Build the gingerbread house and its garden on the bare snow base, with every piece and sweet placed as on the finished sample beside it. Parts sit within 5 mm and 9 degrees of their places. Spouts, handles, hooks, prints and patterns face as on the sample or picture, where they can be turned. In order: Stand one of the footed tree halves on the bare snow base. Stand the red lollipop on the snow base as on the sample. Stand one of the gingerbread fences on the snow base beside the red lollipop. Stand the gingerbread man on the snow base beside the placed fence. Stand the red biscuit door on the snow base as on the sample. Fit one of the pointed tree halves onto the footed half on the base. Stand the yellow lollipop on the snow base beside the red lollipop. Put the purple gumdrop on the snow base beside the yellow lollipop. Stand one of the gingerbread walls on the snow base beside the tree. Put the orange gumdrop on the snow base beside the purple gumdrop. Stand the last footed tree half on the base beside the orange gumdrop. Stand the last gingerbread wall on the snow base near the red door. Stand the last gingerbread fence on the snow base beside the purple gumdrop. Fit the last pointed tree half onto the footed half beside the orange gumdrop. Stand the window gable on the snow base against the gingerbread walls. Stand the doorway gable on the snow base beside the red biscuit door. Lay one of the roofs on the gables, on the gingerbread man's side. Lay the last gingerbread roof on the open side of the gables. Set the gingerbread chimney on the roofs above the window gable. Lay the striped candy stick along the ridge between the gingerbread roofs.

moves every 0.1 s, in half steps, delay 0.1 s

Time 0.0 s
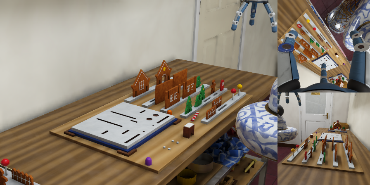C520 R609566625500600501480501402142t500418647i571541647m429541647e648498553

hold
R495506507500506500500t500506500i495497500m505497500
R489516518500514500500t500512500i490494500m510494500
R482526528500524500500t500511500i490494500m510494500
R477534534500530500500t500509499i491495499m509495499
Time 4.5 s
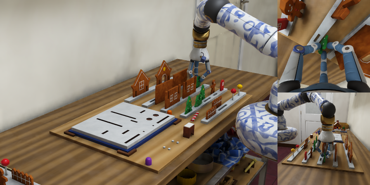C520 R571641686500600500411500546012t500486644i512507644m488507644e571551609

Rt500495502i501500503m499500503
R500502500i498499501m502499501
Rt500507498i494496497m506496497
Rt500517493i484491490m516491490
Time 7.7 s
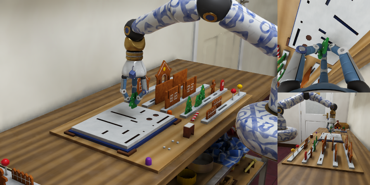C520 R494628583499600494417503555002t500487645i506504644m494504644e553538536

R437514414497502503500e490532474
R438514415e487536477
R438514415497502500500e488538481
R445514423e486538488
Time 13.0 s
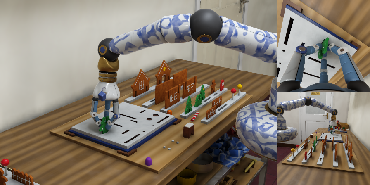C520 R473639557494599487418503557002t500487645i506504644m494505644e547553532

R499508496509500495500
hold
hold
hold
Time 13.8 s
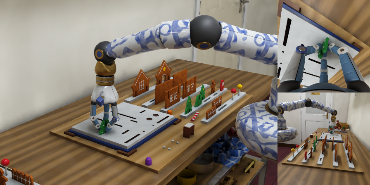C520 R473640556497600492418503558004t500486646i507505645m494505645e547554531

Rt500499500i501501500m499501500
Rt500499499i501501499m498501499
Rt500497499i502501499m497501499
Rt500494500i509504501m491504501
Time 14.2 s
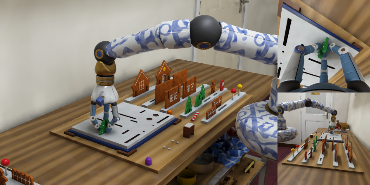C520 R473640556497600492418503558008t500484645i508506644m492506644e547555531

Rt500494501i509504502m491504502
Rt500497501
Rt500500501
R500482503m497501501
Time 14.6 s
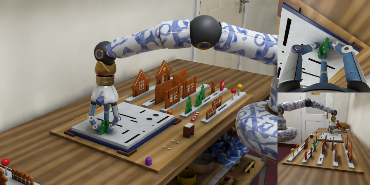C520 R473640556497600492418503558023t500479646i516510646m484510646e547555531

R497458503i501500500
R499440501
R501438501t500499500i502501500
R518446511500500497500t500494500i506503500m494503500
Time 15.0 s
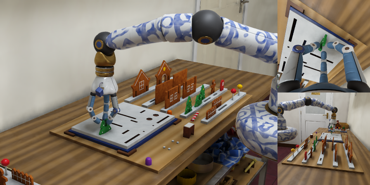C520 R473629557497600492418502558025t500479647i517510646m482510646e549549532

R540460526t500490500i509505500m492505500
R562474541501500499500t500492500e529450484
R579486553e532448484
R587496559m498501500e533448491
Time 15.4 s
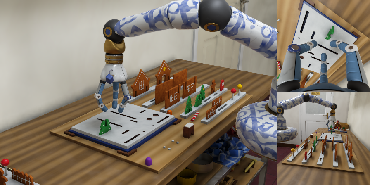C520 R485623565498600492418503558043t500470647i526515646m475515646e554539530

R589498562501500499500e531452498
R591500560504500499500
R591500560
R591500560
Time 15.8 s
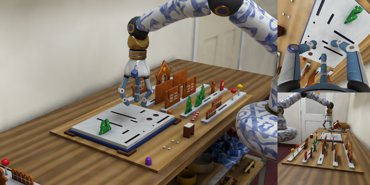C520 R504623577497600493418502558044t500470647i526515646m474515646e561528530

R591502563503500497500
R589502562e519472518
R588502560503500497500e519476521
R588500563e519476526
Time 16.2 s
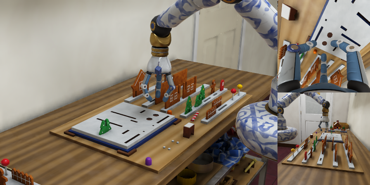C520 R524624590498600495418501558044t500470647i526515646m474515646e566521535

R589502562503500497500e517476530
R589502562e514478533
R588502560e514480536
R588504560503500500500e513482540
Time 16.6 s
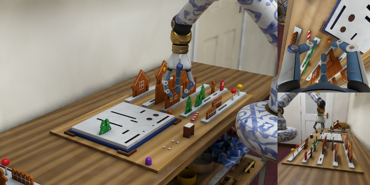C520 R543624603499600495418501557044t500470647i526515646m474515646e570516543

R589504562504500499500e512486543
R589504562e511488544
R588504560
R588506560
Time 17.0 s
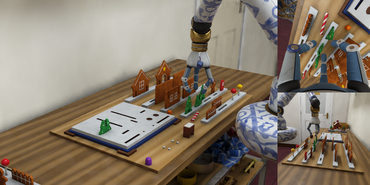C520 R562625616499600497418501557044t500470647i526515646m474515646e573513553

R588506560504500499500
R589508562
R588508560e506506560
R588510560503500497500
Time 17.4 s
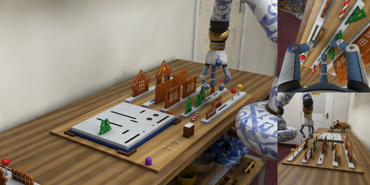C520 R582627629499600498418500557044t500470647i526515646m474515646e575513567

R588510560
R580510554
R566510548503502500500
R544506530
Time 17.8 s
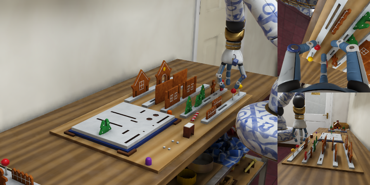C520 R599629640500600499418500558044t500470647i526515646m474515646e579515580

R519502512501500499500
hold
hold
R500502500
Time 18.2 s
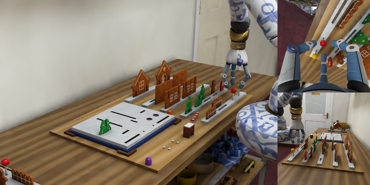C520 R601629641500600500418500558044t500470647i526515646m474515646e579515582

R500512500t500505500i496498500m504498500
R501522501t500508500i494497500m506496500
R503528500t500512500i490494500m510494500
R501528499t500512500i490494500m510494500e491516517
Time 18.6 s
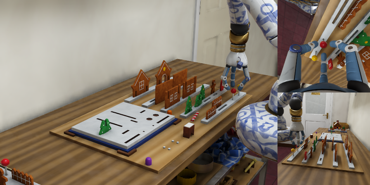C520 R602634642500600500418500558031t500478647i521512646m479512647e579517585

R500518500t500505500i491495500m509495500
Rt500502500i499499500m505497500
Rt500505498i495497498m504498498
R500504500t500513494i485491492m513493492
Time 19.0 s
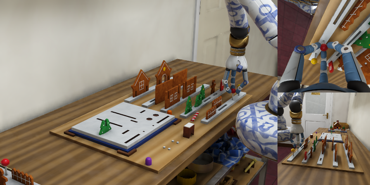C520 R602636642500600500418500558019t500483647i516510647m486508647e578519586

Rt500520489i476486484m522488484
Rt500521488i474484482m524486483
Rm523487484
R500498500t500520489
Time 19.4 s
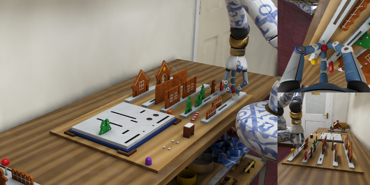C520 R602636642500600500418500558015t500485646i515510646m487507645e577519586

R500482500i475483482
R500468500t500517491i478484485m520489487
R496464496t500514493i483487489m515492491
R492466491500498500500
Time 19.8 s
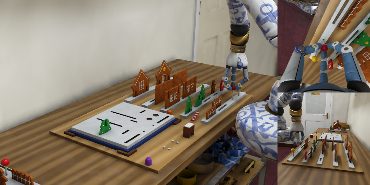C520 R602631641500600500418500558016t500485646i515510646m487507645e579516583

R478466479500496500500
R463468463500494500500i482487489e501478445
R449468444500492500500e502476428
R435470432500488500500t500515493i481486488m516491490e506474418
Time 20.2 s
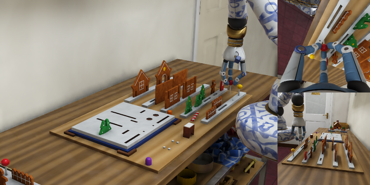C520 R594624634500600500416500554016t500485646i516510646m487507645e580511571

R428480425499486499500t500517491i479484485m519490488
R424492420499486499500t500519490i476483483m521489486
R423500419497488500500t500520489i475482482m522488485
R424506420499488501500e503496438
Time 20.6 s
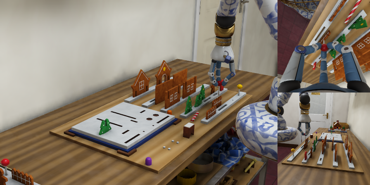C520 R578621618500600500411500546016t500485646i516509646m488507645e582507554

R424508420499486501500e500502441
R423508419499486501500
R424508420499486501500
R424508420499486501500
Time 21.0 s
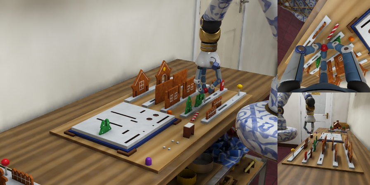C520 R561623601500600501407500536015t500485646i516509646m488507645e582508542

R423508422499488501500e492514450
R424508420499488501500
R424506420500486500500
R424506420499486501500
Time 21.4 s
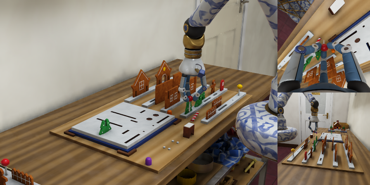C520 R544625584500600501404500527015t500485646i516509646m488507645e580511531

R421506420499486501500e486524458
R423506422499486501500e483528458
R425506422499486501500e483530461
R427506426499488501500
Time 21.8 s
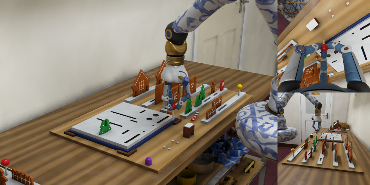C520 R528626567500600501402500517015t500485646i516509646m488507645e577517521

R436506437499490501500
R448504447499490501500
R459502459499492501500i475481481m521489486
R467502468499494501500t501518490i478483484m518490489
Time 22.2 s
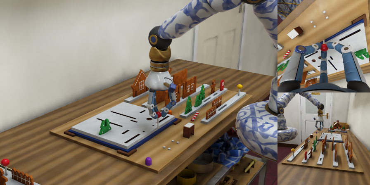C520 R516627555500600500401500511015t500485646i516509646m488507645e574522517

R481500482t501514493i482485488m514493492
Rt501515493
Rt501515493
Rt501515493m513493493
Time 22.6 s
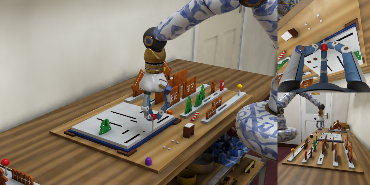C520 R513627553500600500400500509016t500484646i516509646m488507645e573523516

R500500500
hold
R493500507
R480502516497500500500
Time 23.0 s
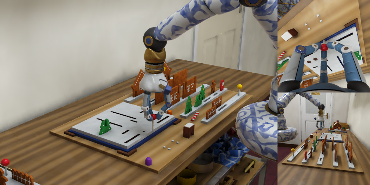C520 R513627553500600500400500509016t500484646i516509646m488507645e573523517

R469502520t501516492
R467502523497498500500
R475502517497498500500e475518512
R487506509
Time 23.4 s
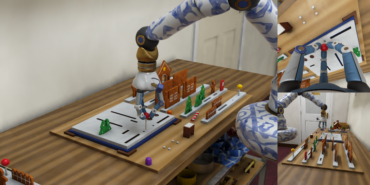C520 R507628557501600498400501508016t500484646i516509646m488507645e567526520

R496506501
R500508503
R498508504t501516492i481485487m512493493
R498510504
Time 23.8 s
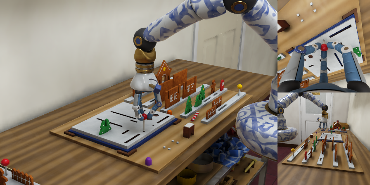C520 R506629558500600497400501508016t500484646i516509646m488507645e566528520

R500510503
R500512500
R500514500t501517491i480485486m513492492
R500520500t501519490i478484484m515491491
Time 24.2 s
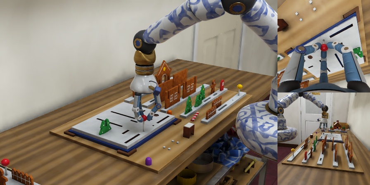C520 R506632558500600497400500508016t500484646i516509646m488507645e565528521

R500520500t501521488i475482482m518489489
Rt501521488i474482481m519489488
Rt501521488i475482482
Rt501520488m518489488
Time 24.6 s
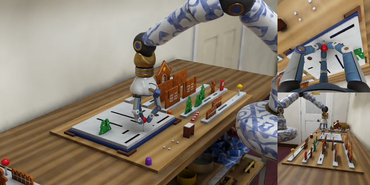C520 R506633558500600497400500508015t500485645i516509646m488507645e564529521

Rt501520489
R500510500t501520489
R500512500t501520489m518489489
R500514500t501520489
R500516500t501520489
R501516499t501520489
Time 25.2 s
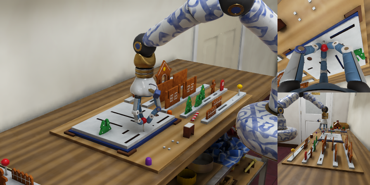C520 R506633559500600497400500508015t500485645i516509645m488507645e564529521

Ri475485484m522487484
hold
hold
R499518499
R499520499
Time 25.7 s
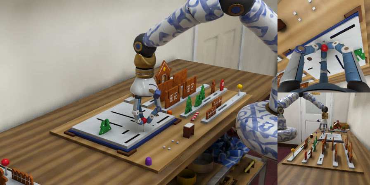C520 R506633558500600497400500508015t500485645i516509645m488507645e564529521

R500522500
hold
hold
R500524500
R500526500
hold
R499526499
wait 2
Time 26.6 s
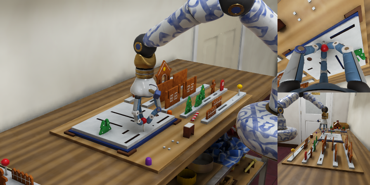C520 R506634558500600497400500508015t500485645i516510645m489507644e564529521

R500514500500500500500
R500502500t500515493i480488489m517490490
R500500500t500505498i493496497m506496497
Rt500500499i500500499m500500499
Rt500499499i501500499m500500499
